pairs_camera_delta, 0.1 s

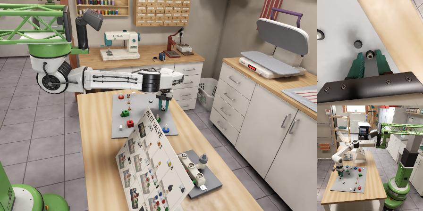R 30 13 1374, -7 84 53, 97 18 -17, 32. Base. Camera 769, 7 -84 -53

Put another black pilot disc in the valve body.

position x=+0 y=+0 z=+0 grip=-32 | base forward=+0 left=+0 turn_left=+0.0
